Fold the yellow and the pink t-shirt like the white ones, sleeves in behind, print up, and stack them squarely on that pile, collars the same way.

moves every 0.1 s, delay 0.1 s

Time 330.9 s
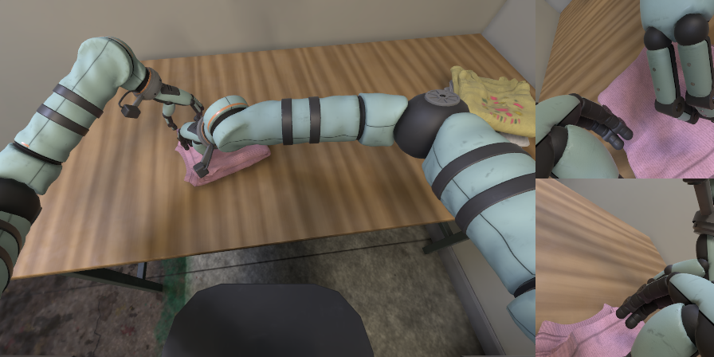C560 R460614332487599506425486565044t513511605i518568606m503567606e557563306 L450614354492600496412491454045t513489604i518432605m503432605e400583284 E500552

R513498506498516497500 L512498506502500497500
R512498505498515497500 L511498506502500497500
R511499504498515497500 L511499505502500497500
R510499504499513497500 L510498504502500497500
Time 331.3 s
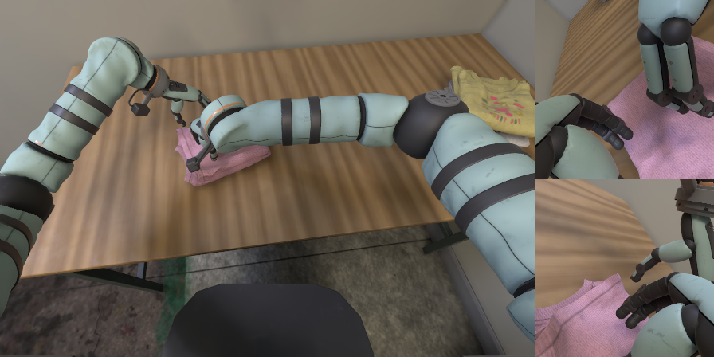C560 R465613335492600505440491580044t513511605i518568606m503567606e557564306 L454614357497600498411496454045t513489604i518432605m503432605e403584286 E500552

R510498504499512497500 L509498504
R509498504499511498500 L508498504501500498500
R508498503499509499500 L508498503502500498500
R507498502499508499500e497496501 L507498502502500498500
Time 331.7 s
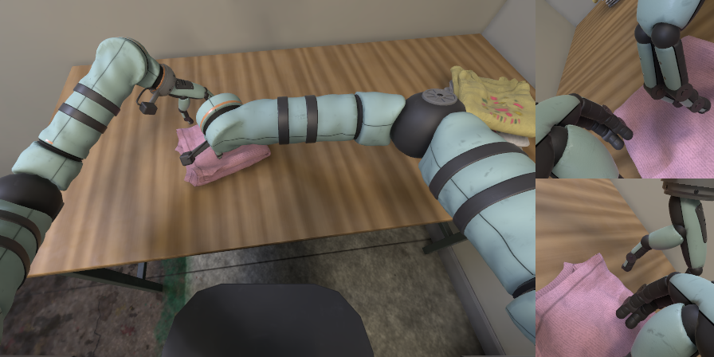C560 R469614337497600504458495590044t513511605i518568606m503567606e555563307 L458614360501600500411501454045t513489604i518432605m503432605e406585287 E500552

R506498502500506498500 L505498502
R504499501500504499500 L504498501500500499500
R503499500500503500500 L503498500
hold
